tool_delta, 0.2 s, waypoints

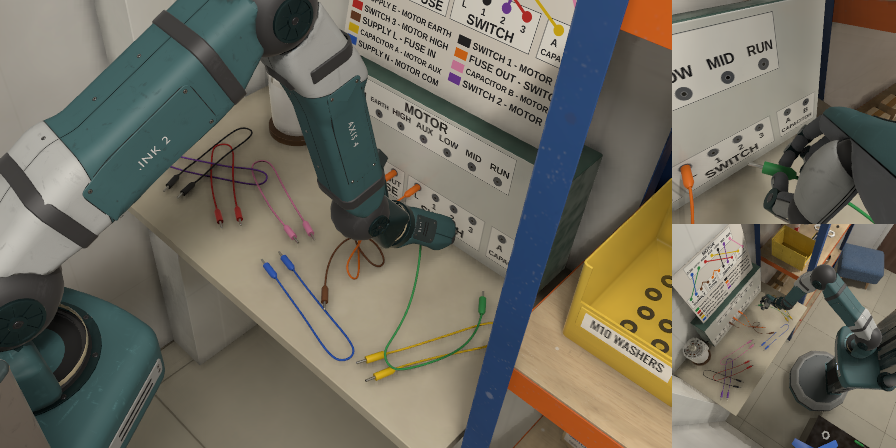R 143 801 818, -4 73 68, 97 19 -15, 1, tips 18 35 106, 19 56 108, 6 45 63. Base. Camera 1717, 1 70 72, 100 -1 0

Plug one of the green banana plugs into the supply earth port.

R526454526510508518499t501513494i502488494m500499501 B500500500
